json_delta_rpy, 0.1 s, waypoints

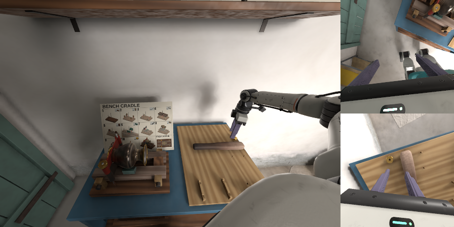R 359 -652 89, 0 1 -100, -57 83 1, 53. L 300 230 348, 0 0 -100, 0 -100 0, 128. Base. Head -33 35. Camera 144 -48 600, 68 -45 -58, -54 -84 0

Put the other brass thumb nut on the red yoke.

{"right": {"position": {"x": -6.8, "y": -46.8, "z": -12.6}, "rotation": {"roll": -0.6, "pitch": -0.3, "yaw": -3.6}}, "left": {"position": {"x": -0.6, "y": 0.1, "z": 0.1}}, "head": {"pan": 0.5, "tilt": 0.2}}
